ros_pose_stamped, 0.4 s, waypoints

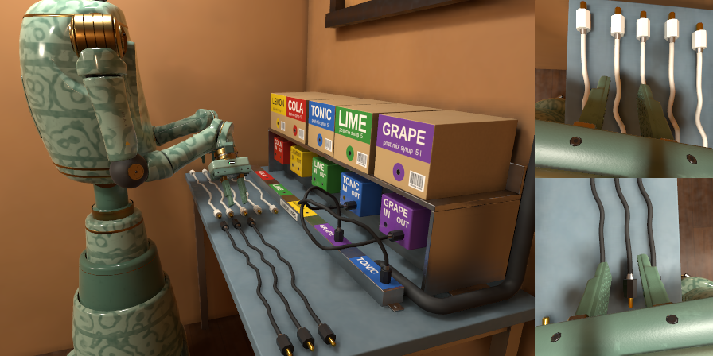R 353 -257 892, 9 -54 -84, -99 -17 1, 31. L 356 257 893, 9 53 -84, 98 -18 -1, 31. Base. Camera 128 -1227 1253, 29 91 -28, 95 -31 -1
right_pose: {position: {x: 0.3525, y: -0.2570, z: 0.8922}, orientation: {x: 0.734, y: -0.617, z: 0.214, w: 0.185}}
right_gripper: {position: 0.0307}
left_pose: {position: {x: 0.3556, y: 0.2567, z: 0.8932}, orientation: {x: -0.737, y: -0.615, z: -0.213, w: 0.181}}
left_gripper: {position: 0.0307}
base: {forward: 0.0000, left: 0.0000, turn_left: 0.000}

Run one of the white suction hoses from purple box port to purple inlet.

right_pose: {position: {x: 0.4441, y: -0.1415, z: 0.8888}, orientation: {x: 0.727, y: -0.627, z: 0.209, w: 0.187}}
left_pose: {position: {x: 0.4448, y: 0.3330, z: 0.8887}, orientation: {x: -0.718, y: -0.638, z: -0.207, w: 0.186}}
base: {forward: -0.0002, left: 0.0002, turn_left: 0.000}
